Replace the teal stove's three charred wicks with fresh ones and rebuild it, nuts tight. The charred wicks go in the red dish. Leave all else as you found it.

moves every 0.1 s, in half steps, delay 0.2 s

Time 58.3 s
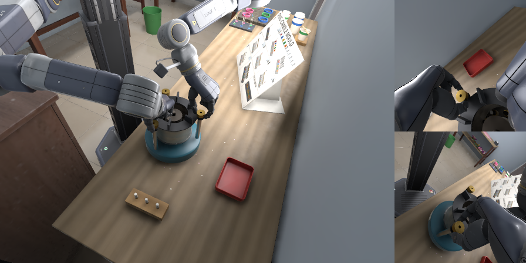C550 R482619354500600501509499600011t515529624i516564625m507545563r490542556l478541551e409566338 L517619367500600500410500544011t514471624i515436625m507455562r490458556l478458551e549547430

R496500501500500500500
hold
hold
hold
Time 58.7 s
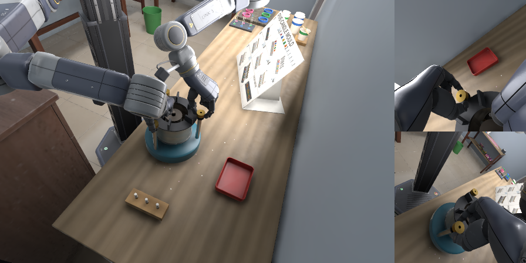C550 R482619354500600501502499600011t515529624i516564625m507545563r490542556l478541551e411565338 L517619367500600500407500537011t514471624i515436625m507455562r490458556l478458551e548548428

hold
Re503512501
Re499524503
Rt503519494i503480493r499501499e503528503 Lt504480494i503518494r500499500
Rt501509498i501490497 L499498503t502490498i501509498
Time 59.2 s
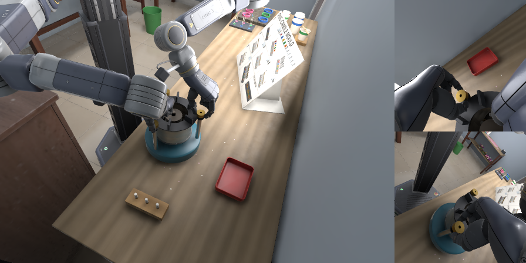C550 R482619354500600501502499600011t515529624i516564625m507545563r490542556l478541551e411566338 L517619367500600500407500537011t514471624i515436625m507455562r490458556l478458551e548548428

R496498501t500499500i501500500r500499500 Lt500501500i500499500r500501500
R496498501498510501500t500498500i500502500r501499501 L499498503500508500500t500501500i500498500r500501500e502492506
R498498501498526501500t500498500i500503500 L499498503500524500500t500502500i500497500e509488518
R498500501499544498500t500497500i500503500 L498498501500542500500t500503500i500497500
